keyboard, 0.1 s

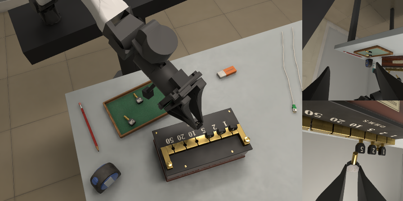R 76 508 233, 65 40 -64, 71 -1 71, 19. L 34 494 740, -44 60 -66, 89 22 -40, 75. Camera 648, -4 87 50, 100 5 0

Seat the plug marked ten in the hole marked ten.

R> d4 f5 s8 k1 l1 x10
